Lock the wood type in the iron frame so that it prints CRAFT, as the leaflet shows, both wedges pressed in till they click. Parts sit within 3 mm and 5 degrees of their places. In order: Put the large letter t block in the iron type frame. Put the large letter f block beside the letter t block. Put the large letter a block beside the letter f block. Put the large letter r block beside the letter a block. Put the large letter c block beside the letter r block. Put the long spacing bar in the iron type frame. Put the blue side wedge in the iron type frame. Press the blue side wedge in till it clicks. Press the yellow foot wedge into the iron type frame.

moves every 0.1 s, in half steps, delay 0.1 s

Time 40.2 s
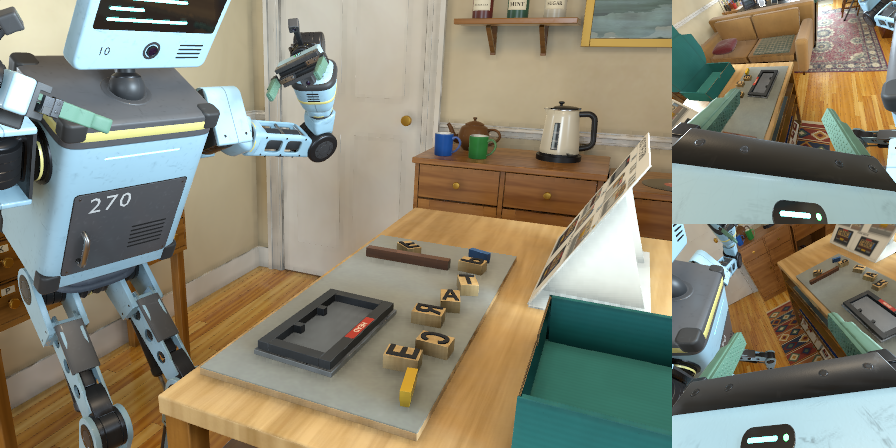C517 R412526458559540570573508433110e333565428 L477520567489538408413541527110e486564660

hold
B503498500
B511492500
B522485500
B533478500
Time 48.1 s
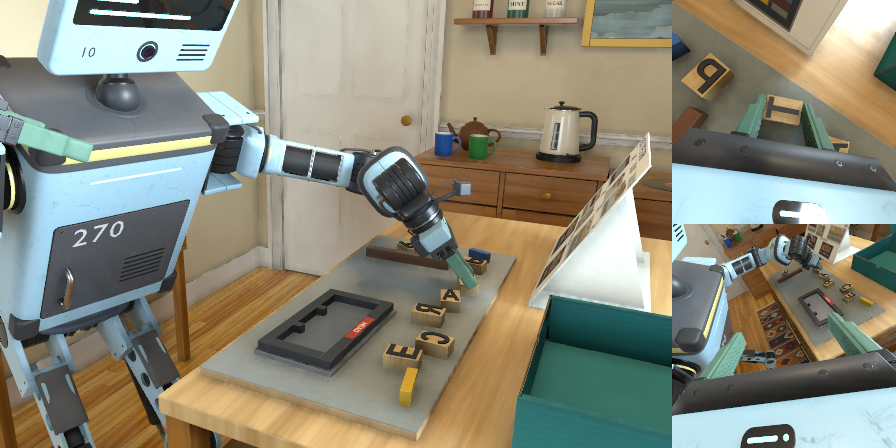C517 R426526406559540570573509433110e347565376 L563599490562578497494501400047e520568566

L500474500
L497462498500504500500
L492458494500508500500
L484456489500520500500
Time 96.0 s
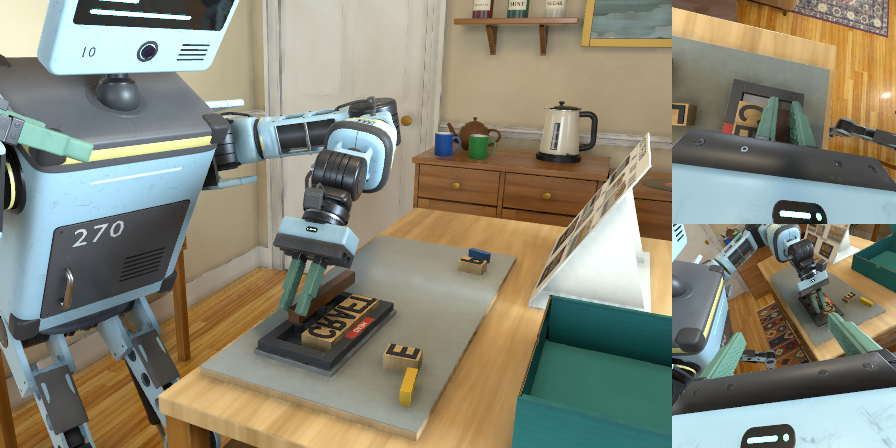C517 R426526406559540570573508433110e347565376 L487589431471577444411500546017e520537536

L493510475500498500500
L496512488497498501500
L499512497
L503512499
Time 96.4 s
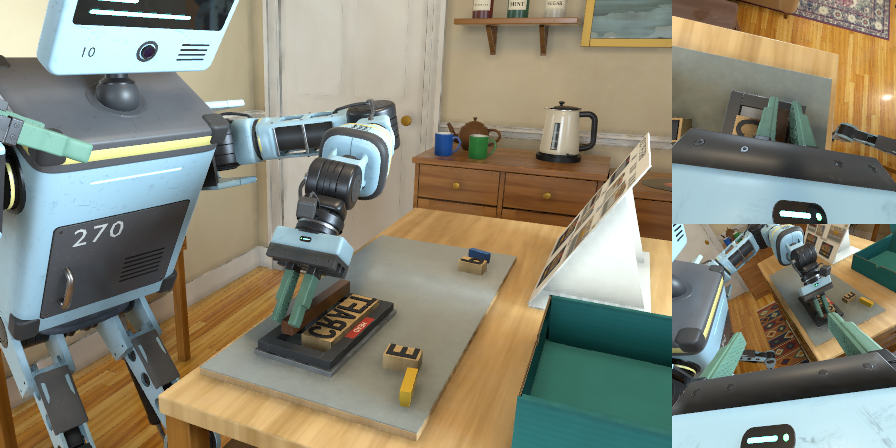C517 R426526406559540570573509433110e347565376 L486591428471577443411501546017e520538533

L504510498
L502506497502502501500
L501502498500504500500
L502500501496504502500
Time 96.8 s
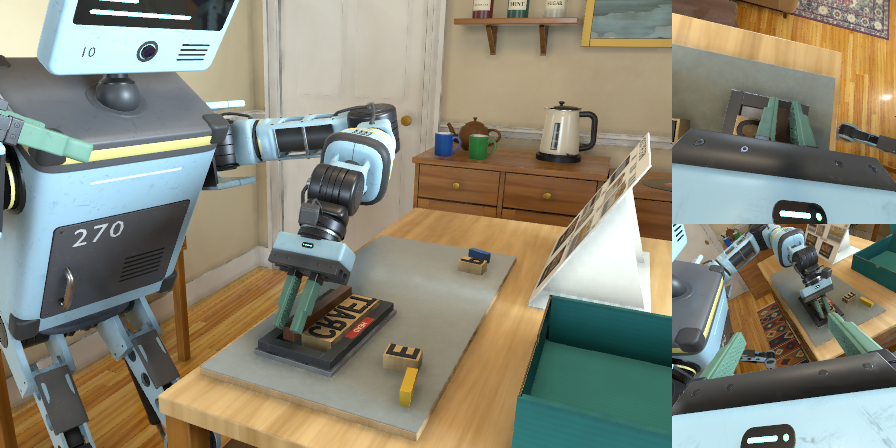C517 R426526406559540570573509433110e347565376 L486593428470577443411500546017e520539533

L502500504492504504500
L504502505493502503500
L504504505496502502500e502498508
L501510503500500500500e500498500
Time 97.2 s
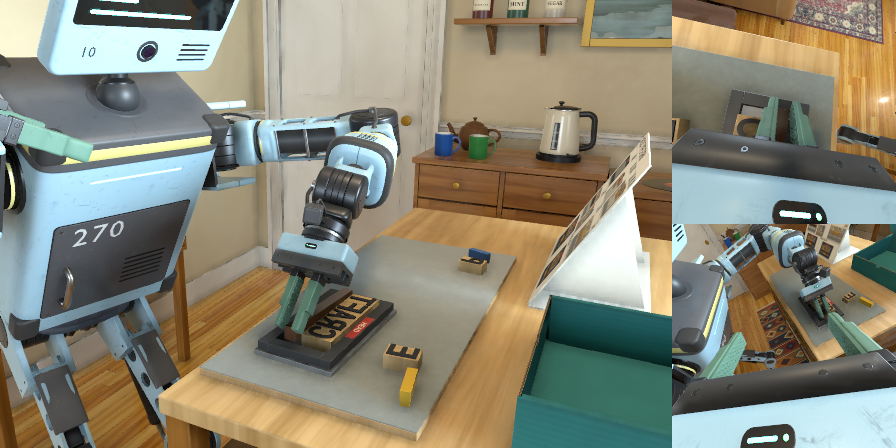C517 R426526406559540570573509433110e347565376 L487593429468574440412500547017e520541535

L500516500504500498500e498502492
L499518497508500496500
L501512498508498496500
L500510500
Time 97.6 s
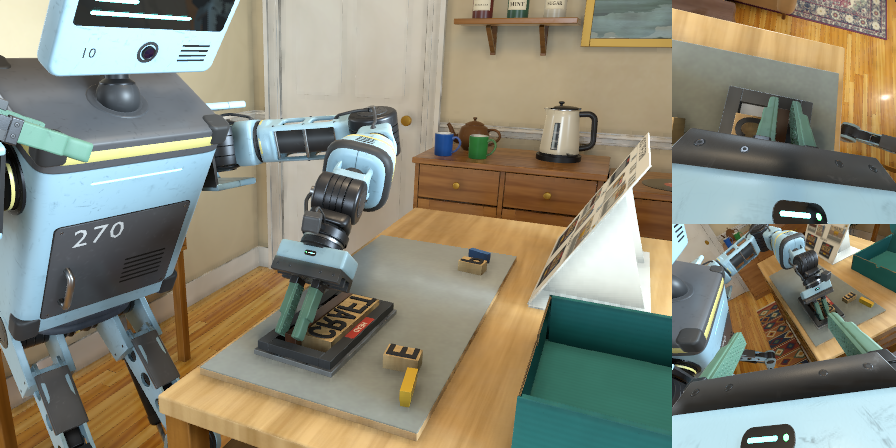C517 R426526406559540570573509433110e348565376 L487596428470577443412500547017e520540533

L500504500500498500510
L500500500500500500509
L500500500500500500500
hold
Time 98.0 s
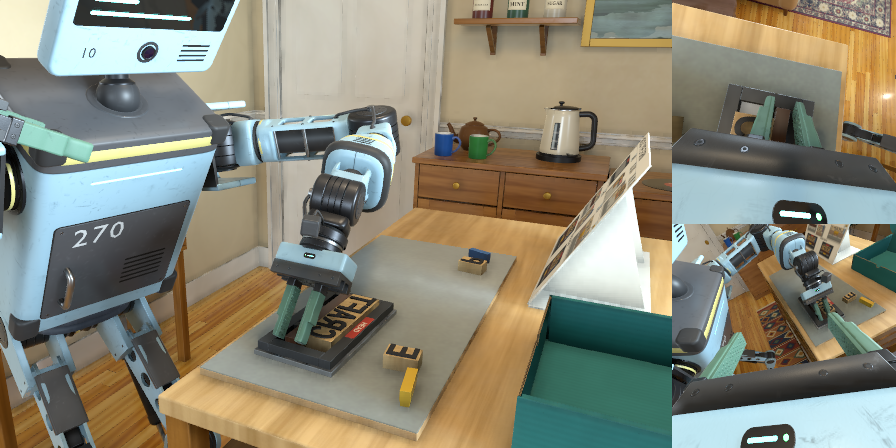C517 R426526406559540570573509433110e348565376 L487597428471577443411500546026e520540533

hold
hold
L500488500
L500476500500500500534
L503462502500498500500
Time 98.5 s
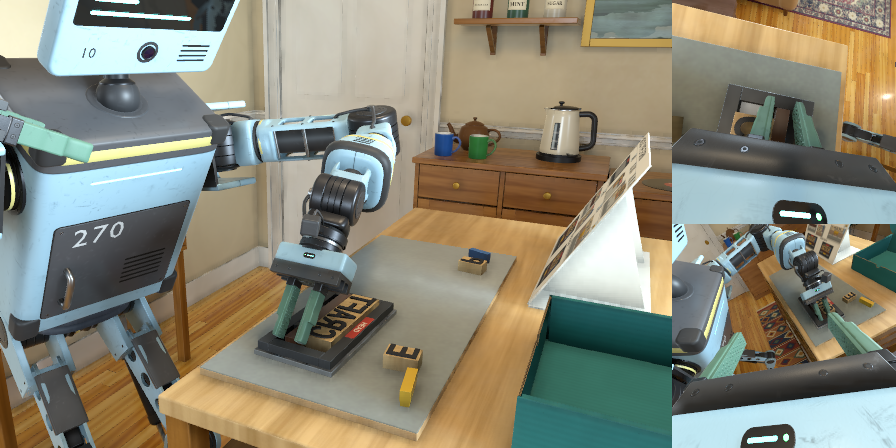C517 R426526406559540570573509433110e348565376 L487595428471577443411500546026e520539533

L510456510500492500500
L525456524500480500500
L540462540501466498500
L558474557501452498500e498452569
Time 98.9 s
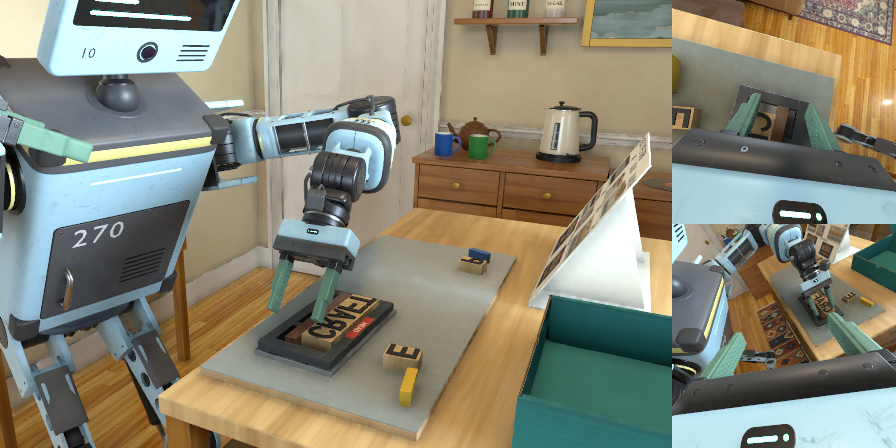C517 R426526406559540570573509433110e348565376 L491586432477577440407500536060e520532541

L569486569500442500500e495458577
L571494576500438500500e494470579
L573498577501436498500e494484571
L574500576501436498500e495494564
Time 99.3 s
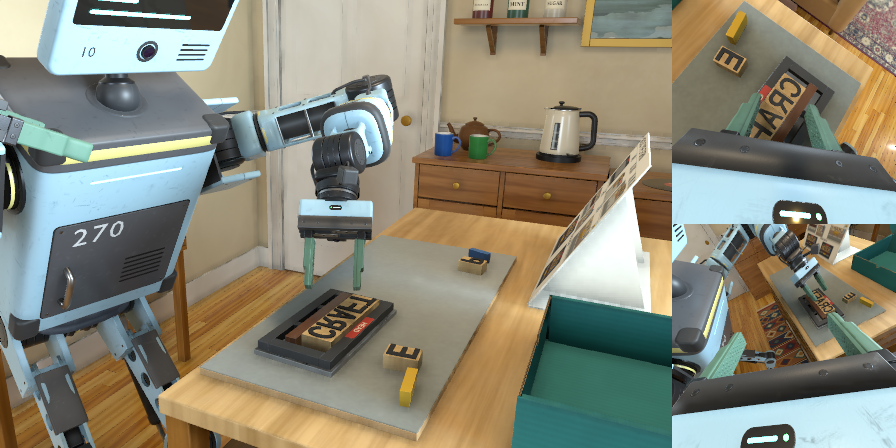C517 R426526406559540570573508433110e347565376 L505583448504577436400500494060e519526558

L574500576500436500500e494504554
L575500578500436500500e494506551
L573500577501438498500e497516544
L572500579503436499500e499524536
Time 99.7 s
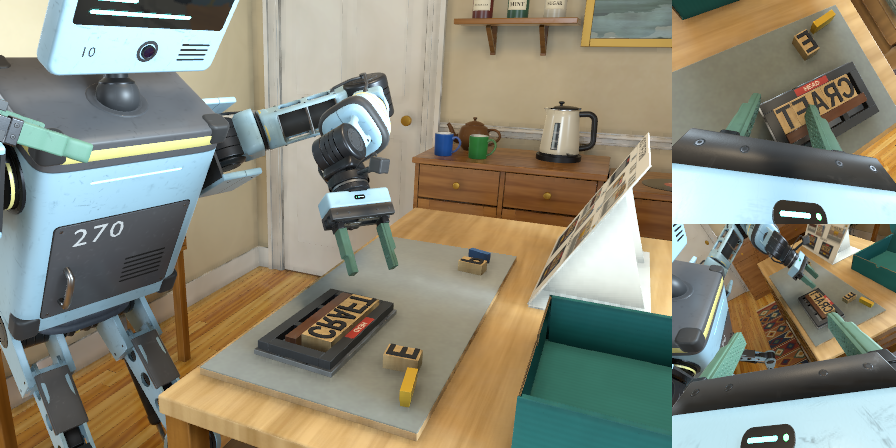C517 R426526406559540570573508433110e347565376 L522583464533577445414500448060e518528570

L572502579502436501500e497516532
L574502580500436500500
L572502579501436498500
L572502579503436499500
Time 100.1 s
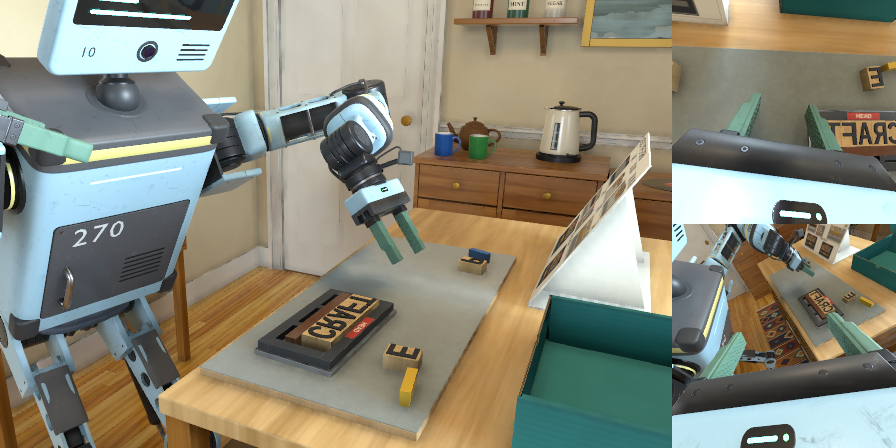C517 R426526406559540570573508433110e347565376 L537584482554577466448499415060e517531576

L571504580502436501500e498502511
L571504580502436501500e498500506
L570502582503438499500e500502500
L568504581503438499500e502506497
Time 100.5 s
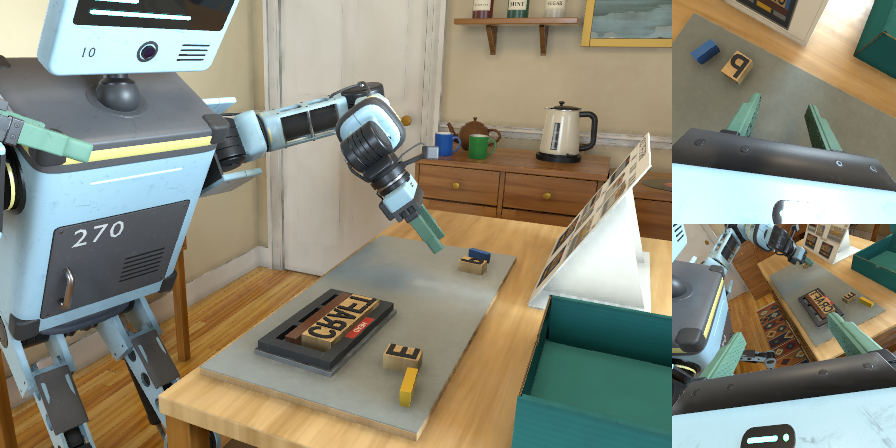C517 R426526406559540570573509433110e347565376 L553584499563578495493500400060e517532578

L568506581500436500500e502504497
L568510578500436500500e504504491
L566510577501438498500e506504485
L557512569503446499500e506506485
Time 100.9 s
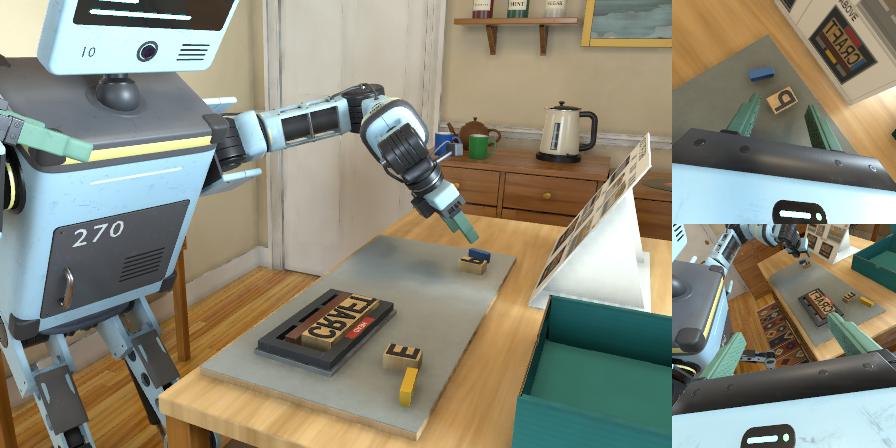C517 R426526406559540570573508433110e347565376 L568586517557578525540500408060e518533576

L548512557500456500500e506506485
L533514540500468500500
L520514524500480500500
L509510511
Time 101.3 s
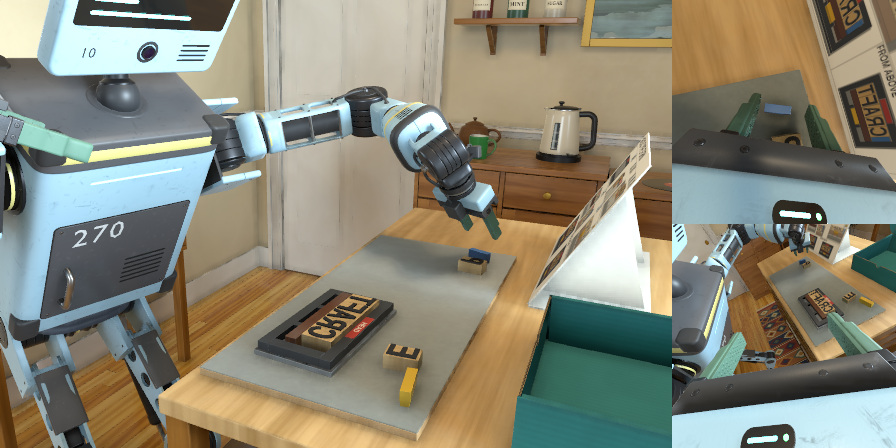C517 R426526406559540570573509433110e348565376 L577589528547578541566500425060e519534573

L502504504500498500500
hold
hold
L497512498498498499500
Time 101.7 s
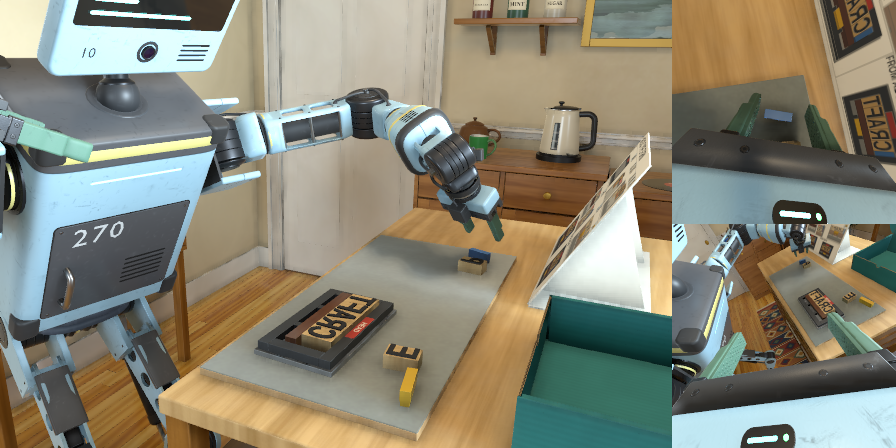C517 R426526406559540570573508433110e348565376 L578590529546578542567500426060e519535573

L492526497498496499500
L494532498
L498532499
L500526500
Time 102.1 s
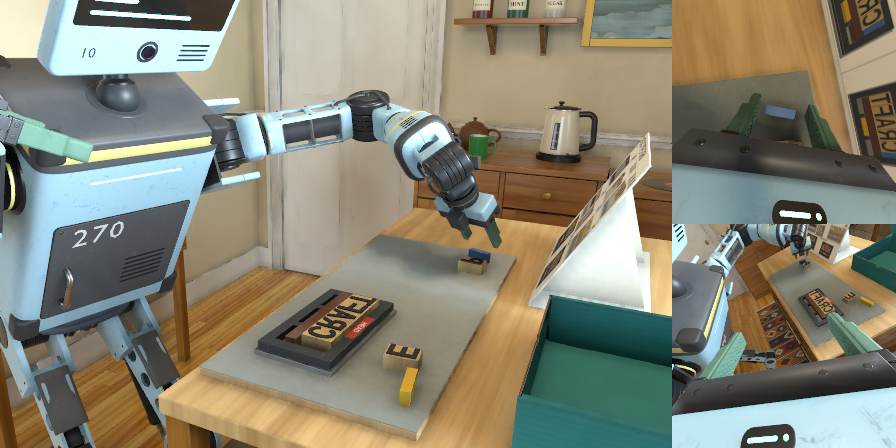C517 R426526406559540570573509433110e348565376 L577595529545578542569499427060e519537573

L500516500
L500508500
hold
hold
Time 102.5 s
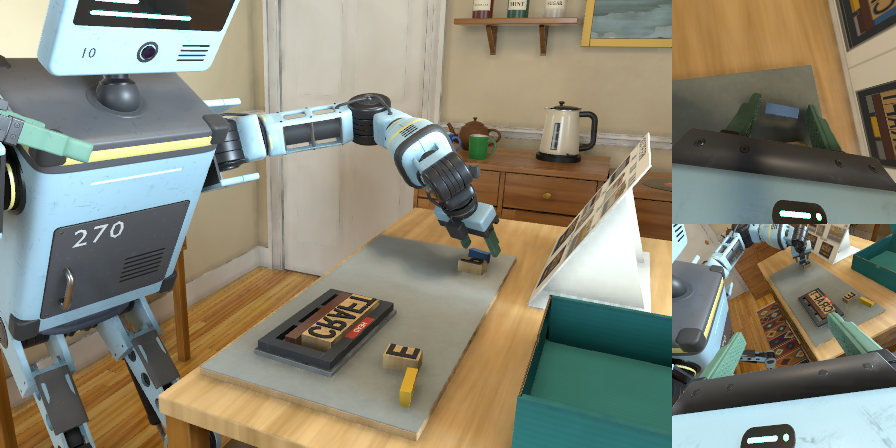C517 R426526406559540570573509433110e348565376 L577598529545578542569499427060e520538573

L500500500500500500472
hold
hold
hold
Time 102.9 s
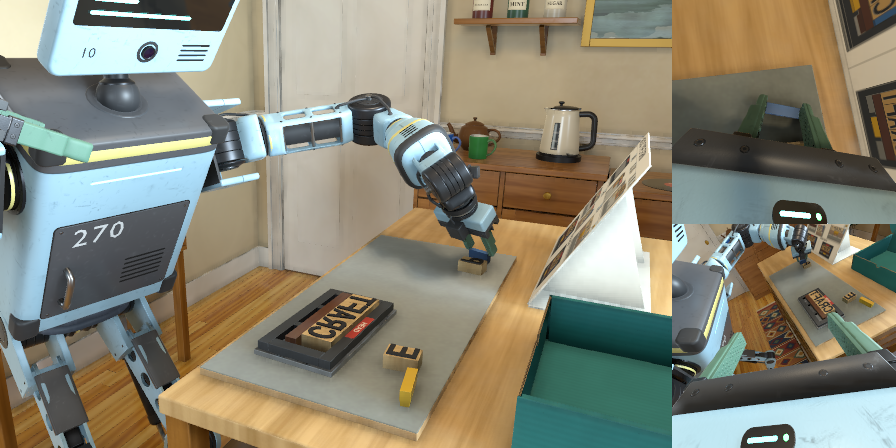C517 R426526406559540570573508433110e348565376 L577598529545578542569499427043e520538573

hold
hold
L500488500
L498476499
L496462495500502500500
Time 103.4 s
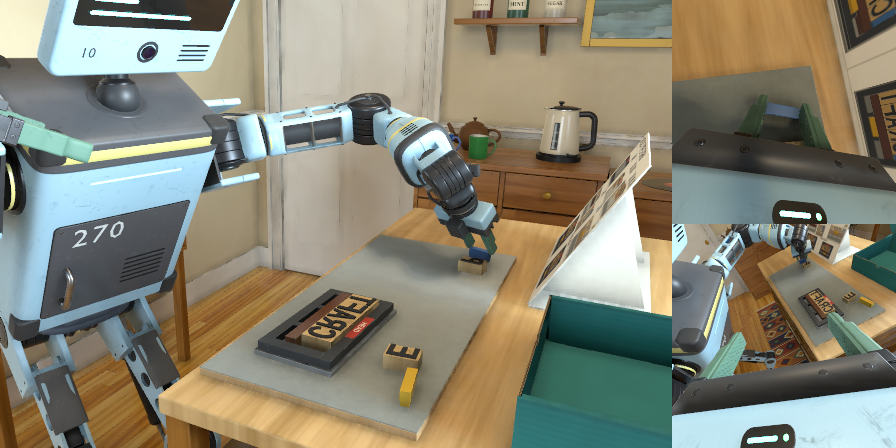C517 R426526406559540570573509433110e348565376 L577596529545578542569499427043e519537573

L492456490500508500500
L483456476500520500500
L470462460500532500500e492476512
L456468440500546500500
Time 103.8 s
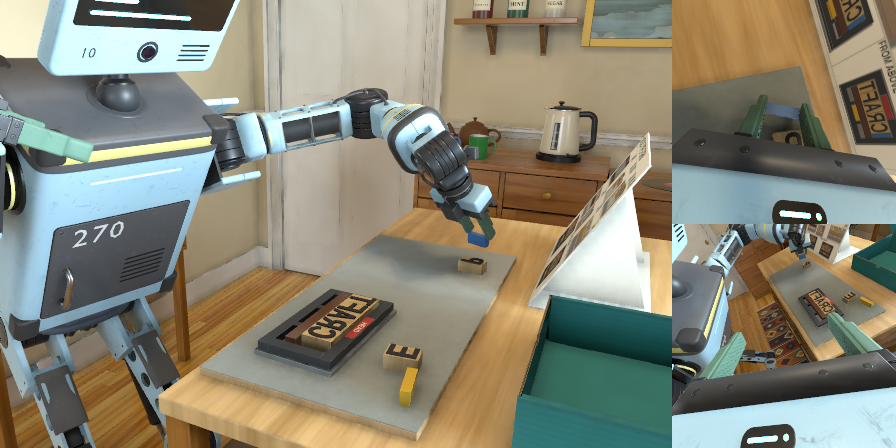C517 R426526406559540570573509433110e347565376 L573587523551578535557499418043e518533575

L446476426502558501500
L442490421502562501500
L442498421499564502500
L441502423499564502500e497500508
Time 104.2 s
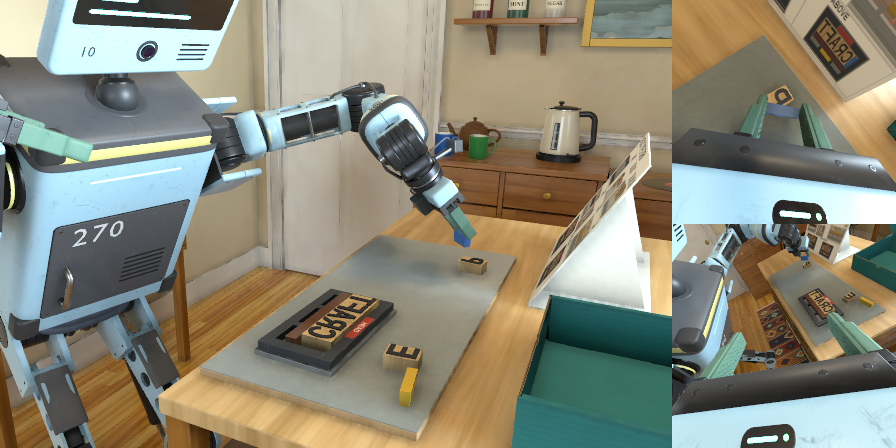C517 R426526406559540570573509433110e347565376 L561583507562578509515500401043e517532577

L441502423499564502500e497494501
L441500423499562502500e499496502
L440500422499562502500e501498496
L440502422500562500500e503500492
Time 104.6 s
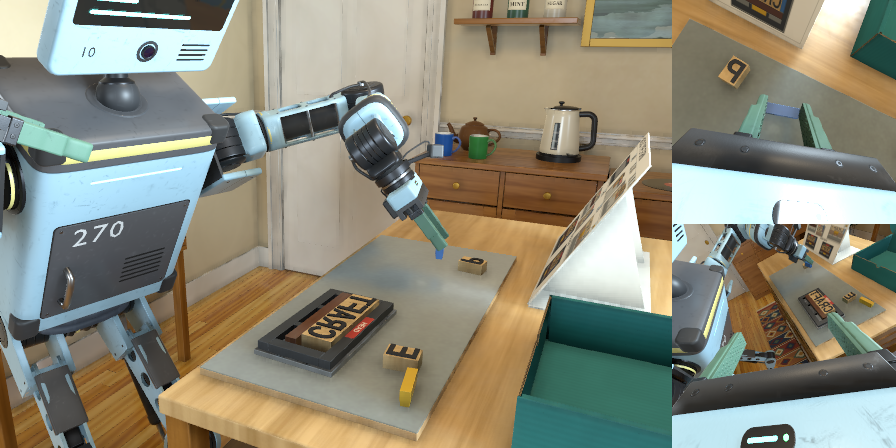C517 R426526406559540570573509433110e347565376 L547583490559578480467500405043e517531577

L438502421500564500500e504498488
L436502420499564502500e504498483
L438502421499564502500e505496479
L437504422501564503500
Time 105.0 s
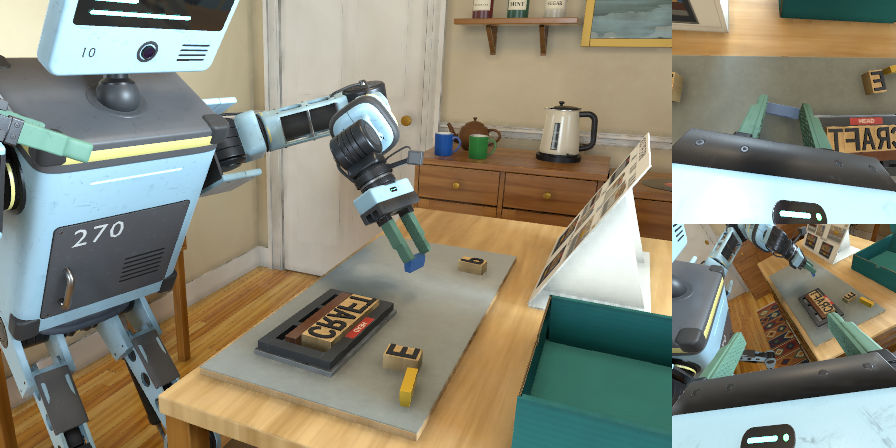C517 R426526406559540570573509433110e348565376 L534583472543578454427500431043e518530573

L437504422501564503500
L437504422499564502500
L436504424499564502500e507496451
L436502424499564502500
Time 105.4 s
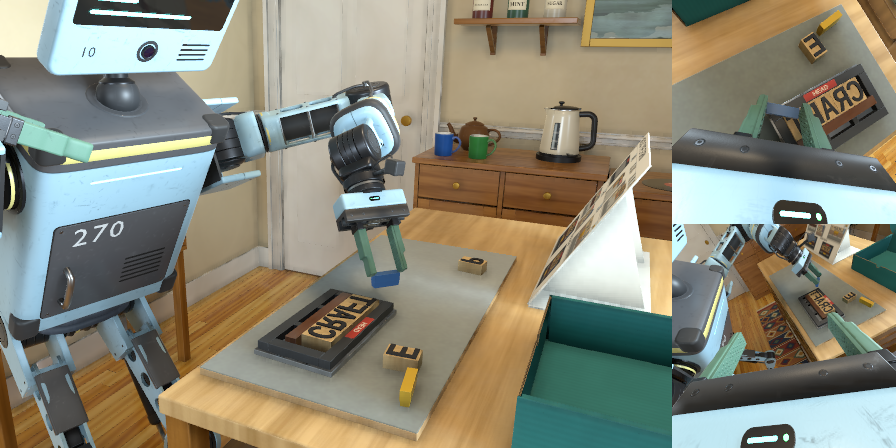C517 R426526406559540570573509433110e347565376 L519584456517578440404500473043e520530564

L437504425499562502500
L437506425499562502500
L437506425500562500500
L445506435500556500500
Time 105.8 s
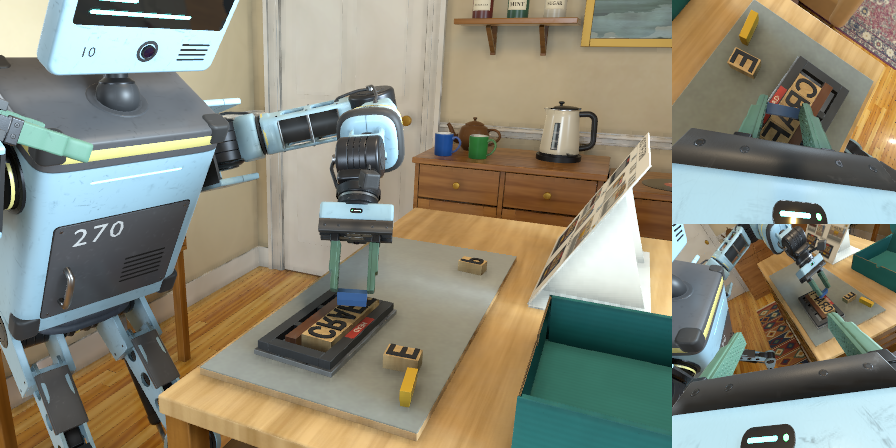C517 R426526406559540570573509433110e347565376 L506585439487578439402500520043e521533548

L451508447499548502500
L466508465497534501500
L480508479498520499500e498512472
L490506490500510500500e499502484
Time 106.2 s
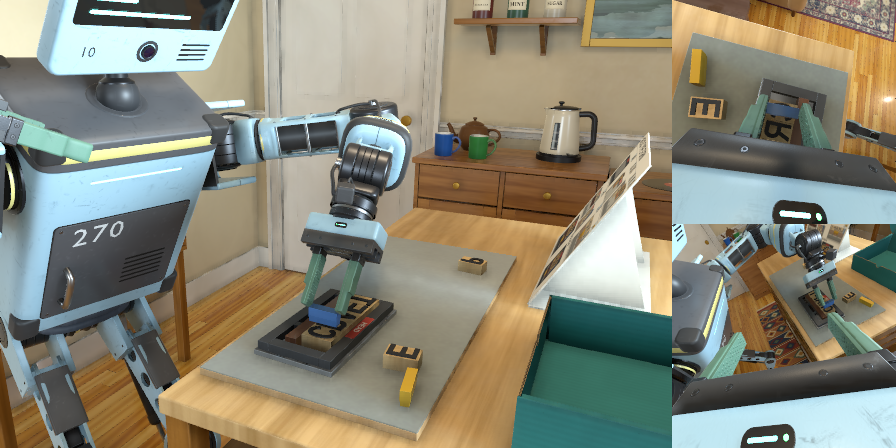C517 R426526406559540570573509433110e347565376 L498587431472578444411500545043e521539537

L498502496
hold
hold
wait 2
L494502488
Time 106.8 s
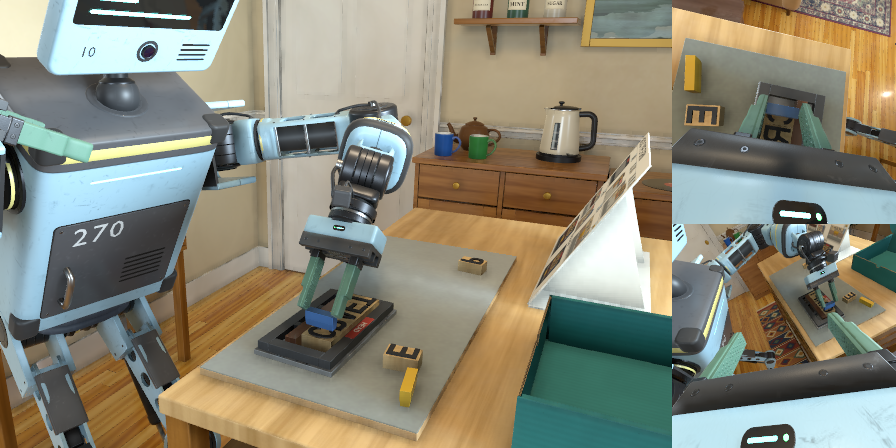C517 R426526406559540570573509433110e347565376 L497587430471578445412500547043e520539536

L487504476497500501500
L485508475
L491510484
L497512493500498500500
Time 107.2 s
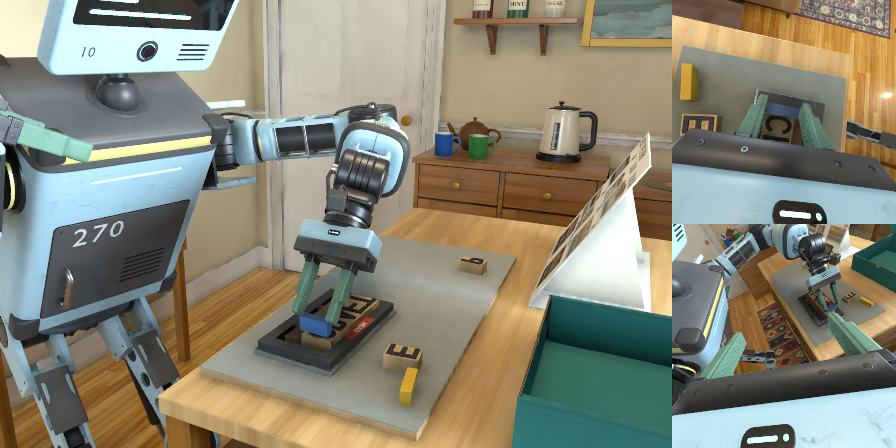C517 R426526406559540570573509433110e347565376 L495588426470577444412500547043e520540532

L498514499
L499516502
L499514502
L500514500
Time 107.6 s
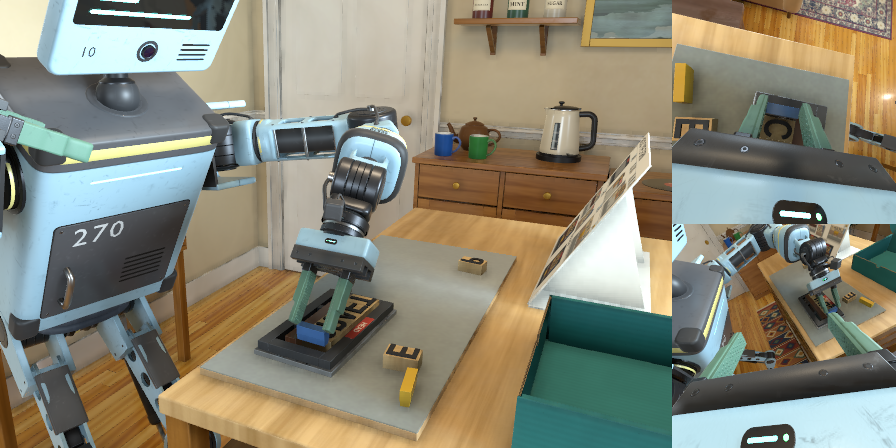C517 R426526406559540570573508433110e347565376 L495591426471577444411500546043e520541532

L500516500
L500514500
L500512500
hold
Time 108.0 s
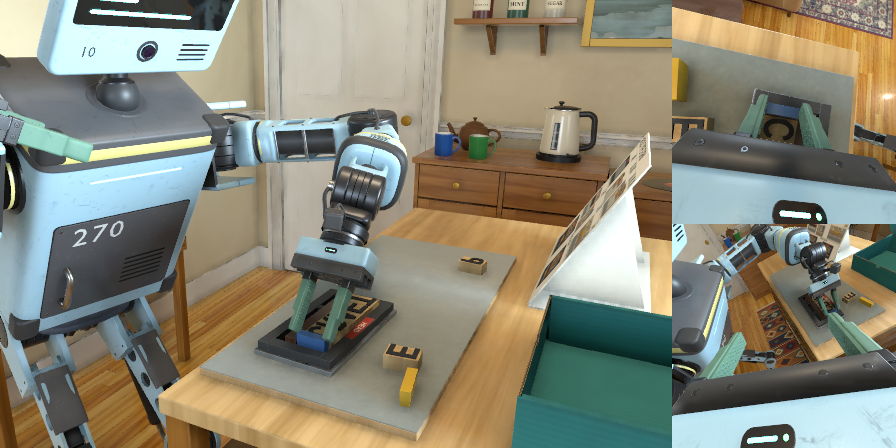C517 R426526406559540570573509433110e347565376 L495594426471577444411500546043e520542532

L500502500500500500510
L500500500500500500508
hold
hold
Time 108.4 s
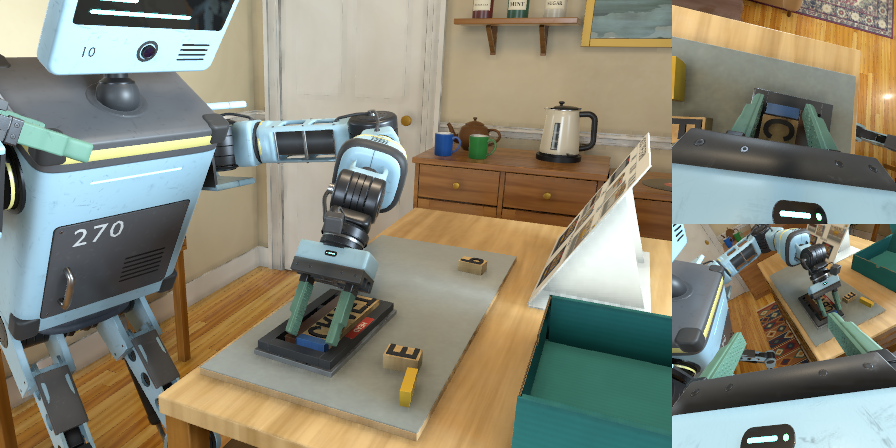C517 R426526406559540570573508433110e347565376 L495595426471577444411500546051e520543532

L501498498
L501494498
L498488499
hold
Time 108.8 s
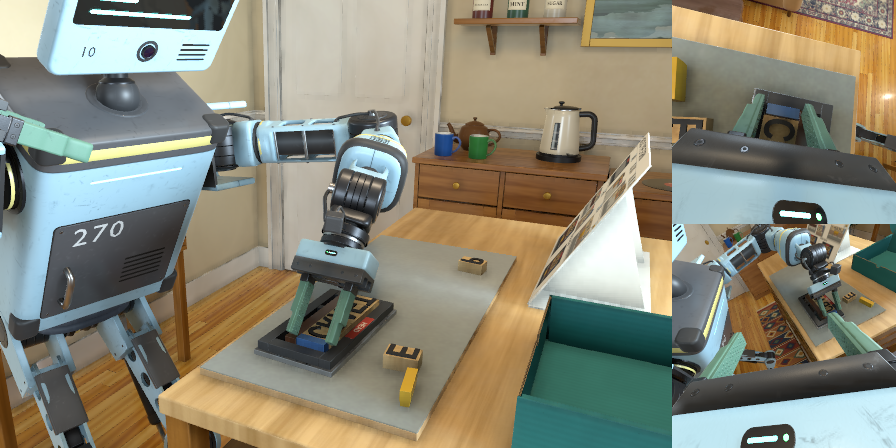C517 R426526406559540570573509433110e347565376 L495594425471577444411500546051e520542532

hold
hold
L500500500500500500475
L501500498
